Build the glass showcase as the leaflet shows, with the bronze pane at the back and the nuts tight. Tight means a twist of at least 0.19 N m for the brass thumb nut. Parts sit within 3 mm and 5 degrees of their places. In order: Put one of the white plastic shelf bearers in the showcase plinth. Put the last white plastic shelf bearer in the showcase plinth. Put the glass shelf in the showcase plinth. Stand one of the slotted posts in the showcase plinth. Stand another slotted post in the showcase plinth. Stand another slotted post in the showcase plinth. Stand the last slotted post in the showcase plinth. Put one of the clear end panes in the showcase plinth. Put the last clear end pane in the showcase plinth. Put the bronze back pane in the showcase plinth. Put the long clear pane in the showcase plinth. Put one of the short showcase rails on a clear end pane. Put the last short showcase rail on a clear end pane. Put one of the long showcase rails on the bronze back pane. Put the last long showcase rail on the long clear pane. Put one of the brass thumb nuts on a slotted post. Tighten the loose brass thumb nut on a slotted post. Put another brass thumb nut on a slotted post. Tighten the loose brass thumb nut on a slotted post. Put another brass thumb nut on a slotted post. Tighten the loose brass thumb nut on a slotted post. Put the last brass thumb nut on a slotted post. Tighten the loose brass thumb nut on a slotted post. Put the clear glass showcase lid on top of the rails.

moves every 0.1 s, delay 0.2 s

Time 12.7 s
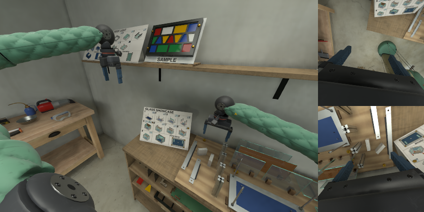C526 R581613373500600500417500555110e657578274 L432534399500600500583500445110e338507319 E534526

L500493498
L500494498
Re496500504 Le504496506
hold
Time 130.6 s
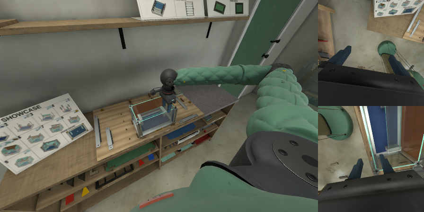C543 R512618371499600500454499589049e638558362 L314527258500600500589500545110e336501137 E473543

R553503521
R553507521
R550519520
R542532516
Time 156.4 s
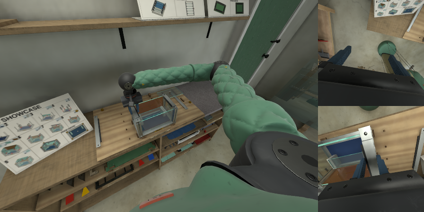C543 R459622365500600500411500454032e582566390 L314527258500600500589500545110e337501137 E473543

R501504499
R502502500
R502501499
R502501499
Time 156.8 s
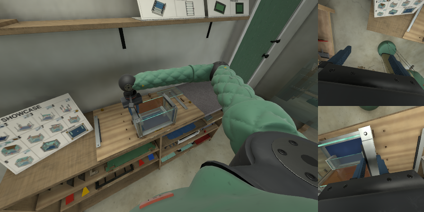C543 R459624364500600500411500455032e582566390 L314527258500600500589500545110e337501137 E473543

R502500500
hold
R501499500
R500499500
R500499499
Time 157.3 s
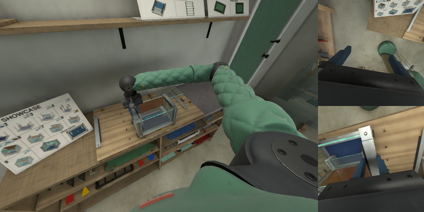C543 R459624365500600500411500454032e582567390 L314527258500600500589500545110e337501137 E473543

R501499499
R502499499
R502500499
R502501500
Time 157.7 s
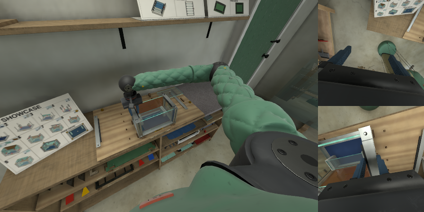C543 R459625364501600500411500454032e582567390 L314527258500600500589500545110e337501137 E473543

R502503500
R502503500
R501502500
hold
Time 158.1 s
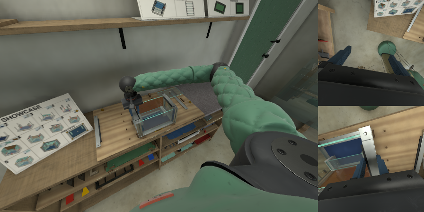C543 R459626364501600500411500455032e582568390 L314527258500600500589500545110e337501137 E473543

hold
R501499500
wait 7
R501499499500500500519
hold
hold
R502499500
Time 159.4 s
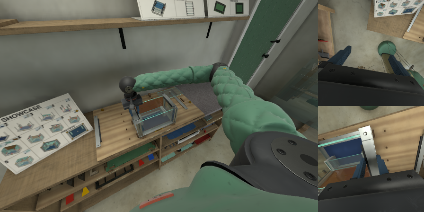C543 R459626365501600500411501455032e582568390 L314527258500600500589500545110e337501137 E473543

hold
hold
hold
R501498499
